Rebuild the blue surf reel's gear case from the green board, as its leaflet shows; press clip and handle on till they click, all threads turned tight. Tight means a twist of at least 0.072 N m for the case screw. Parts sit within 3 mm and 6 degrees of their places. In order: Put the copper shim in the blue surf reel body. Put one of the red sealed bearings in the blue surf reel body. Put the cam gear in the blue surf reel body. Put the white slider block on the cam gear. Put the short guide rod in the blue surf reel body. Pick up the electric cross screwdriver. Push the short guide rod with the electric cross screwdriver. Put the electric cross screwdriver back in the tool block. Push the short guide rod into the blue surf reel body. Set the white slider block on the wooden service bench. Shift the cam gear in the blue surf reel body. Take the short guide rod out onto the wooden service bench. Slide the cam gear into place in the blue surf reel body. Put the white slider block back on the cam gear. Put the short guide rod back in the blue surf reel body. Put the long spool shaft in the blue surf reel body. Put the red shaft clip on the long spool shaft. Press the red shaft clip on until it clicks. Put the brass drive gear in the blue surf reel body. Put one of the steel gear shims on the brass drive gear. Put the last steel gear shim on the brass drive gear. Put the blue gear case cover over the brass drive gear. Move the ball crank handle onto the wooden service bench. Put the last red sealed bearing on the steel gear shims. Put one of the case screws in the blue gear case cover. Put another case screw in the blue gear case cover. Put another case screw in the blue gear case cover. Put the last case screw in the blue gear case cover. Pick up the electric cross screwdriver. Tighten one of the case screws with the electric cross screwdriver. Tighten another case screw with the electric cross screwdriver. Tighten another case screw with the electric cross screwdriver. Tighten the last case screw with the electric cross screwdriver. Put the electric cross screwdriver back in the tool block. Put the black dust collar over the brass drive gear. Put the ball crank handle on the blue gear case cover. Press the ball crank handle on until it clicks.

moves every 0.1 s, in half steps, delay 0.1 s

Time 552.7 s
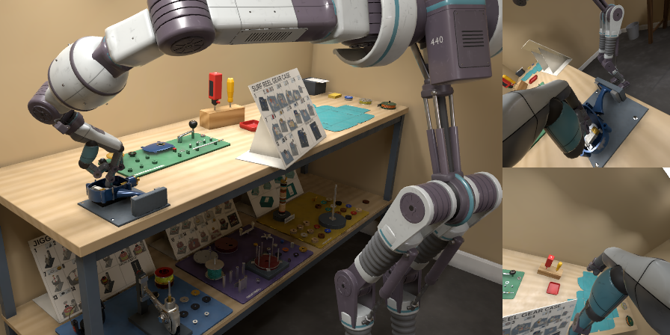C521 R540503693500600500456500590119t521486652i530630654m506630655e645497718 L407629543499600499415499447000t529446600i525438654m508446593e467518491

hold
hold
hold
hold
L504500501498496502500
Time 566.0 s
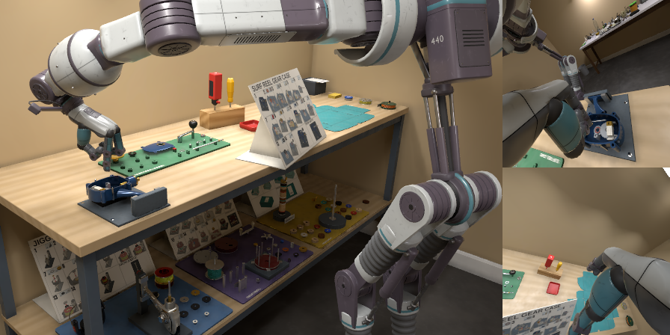C521 R540503693500600500456500590119t521486652i530630654m506630655e645496718 L406619549511599501402511518000t529446600i526440654m508446593e459522506

L498500492501522506500
L498500492501520506500
L497500493501520506500
L496500491499520504500
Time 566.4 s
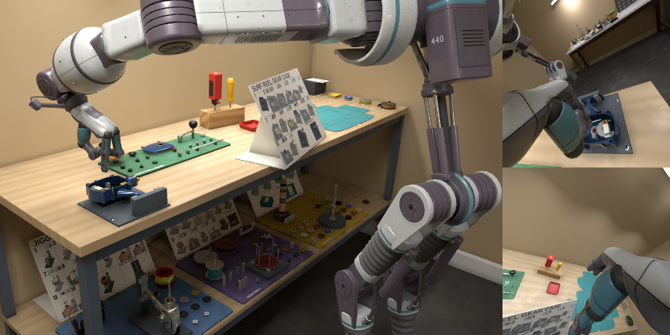C521 R540503693500600500456500590119t521486652i530630654m506630655e645496718 L405619547507600501406506533000t529446600i526440654m508446593e459521504

L498500490499518504500
L496500491501520506500
L495500487502524508500e509498484
Re498502500 L495500485502528508500e510502480
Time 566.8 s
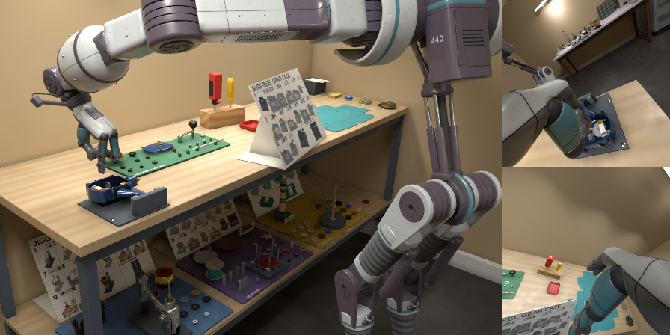C521 R540503693500600500456500590119t521486652i530630654m506630655e645496718 L404619545503600501412502547000t529446600i526440654m508446593e460520502

L495498483499526506500
L493496487501520506500
L498502490501514504500
L499500494500508502500
